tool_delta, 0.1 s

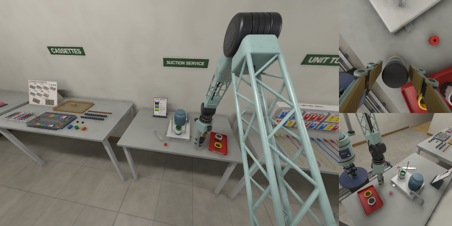R 266 768 652, 0 100 -1, 78 1 63, 78. Camera 834, 0 58 81, 100 0 0

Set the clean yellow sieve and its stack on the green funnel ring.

R500500523499501500500
